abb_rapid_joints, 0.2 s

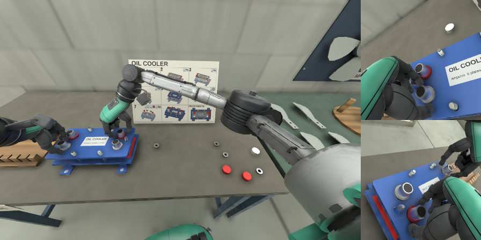R joints 85 11 -75 72 103 -74 -53, 484 106 944, 1 1 -100, -32 95 0, 22, tips 15 21 124, 15 73 126, 6 43 73, -10 41 62, -22 40 57. L joints 36 78 -29 128 54 -72 50, 470 290 945, 1 0 -100, -100 -6 -1, 22, tips 15 -21 124, 15 -72 125, 6 -44 73, -10 -41 63, -22 -40 57. Torso joints 240. Base. Head -15 36. Camera 141 -23 1296, 70 -21 -68, -26 -97 3
T_ROB_R: MoveAbsJ [85.0,11.5,-74.9,72.4,103.1,-74.0,-52.8], vmax, fine, tool0;
T_ROB_R: g_MoveTo 21.8;
T_ROB_R: Set_thumb [15.1,21.2,124.3];
T_ROB_R: Set_index [15.4,72.7,125.7];
T_ROB_R: Set_middle [6.3,43.4,73.5];
T_ROB_R: Set_ring [-10.1,41.0,62.3];
T_ROB_R: Set_little [-22.0,39.5,56.7];
T_ROB_L: MoveAbsJ [36.0,77.5,-28.5,128.2,53.6,-71.6,49.9], vmax, fine, tool0;
T_ROB_L: g_MoveTo 21.9;
T_ROB_L: Set_thumb [15.3,-21.1,124.3];
T_ROB_L: Set_index [15.3,-72.5,124.8];
T_ROB_L: Set_middle [6.4,-43.5,73.4];
T_ROB_L: Set_ring [-9.8,-41.0,62.8];
T_ROB_L: Set_little [-21.7,-39.6,57.0];
Set_torso [239.5];
Set_base [0.0,0.0,0.0];
Set_head [-15.1,36.0];

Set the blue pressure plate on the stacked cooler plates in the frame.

T_ROB_R: MoveAbsJ [85.3,11.5,-74.7,72.5,103.2,-74.3,-52.5], vmax, fine, tool0;
T_ROB_R: Set_thumb [15.2,20.5,124.2];
T_ROB_R: Set_index [15.4,72.3,125.7];
T_ROB_R: Set_middle [6.1,43.5,74.0];
T_ROB_R: Set_ring [-10.1,40.9,63.7];
T_ROB_R: Set_little [-21.0,39.5,58.3];
T_ROB_L: MoveAbsJ [36.4,77.5,-28.3,128.2,54.0,-72.1,49.6], vmax, fine, tool0;
T_ROB_L: g_MoveTo 21.2;
T_ROB_L: Set_thumb [15.3,-21.3,124.3];
T_ROB_L: Set_index [15.3,-71.5,125.8];
T_ROB_L: Set_middle [6.4,-43.7,73.7];
T_ROB_L: Set_ring [-9.8,-40.9,64.1];
T_ROB_L: Set_little [-21.3,-39.5,58.0];
Set_base [0.0,0.1,0.0];
